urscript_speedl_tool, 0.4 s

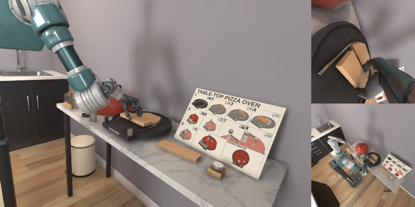R -87 350 961, 43 82 -38, 68 -2 73, 50, tips 15 13 124, 23 78 126, 7 78 125, -10 43 56, -22 41 51. Base. Camera 1284, 2 26 96, 100 -9 0

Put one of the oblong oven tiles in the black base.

speedl(in_tool([0.007, -0.001, 0.005, 0.00, 0.05, 0.03]), a=5)
rq_move(162)
set_thumb([0.003, -0.001, 0.001])
set_index([0.000, 0.000, 0.000])
set_middle([0.000, 0.000, 0.000])
set_ring([0.000, 0.000, 0.000])
set_little([0.000, 0.000, 0.000])
set_base([0.000, 0.000, 0.000])
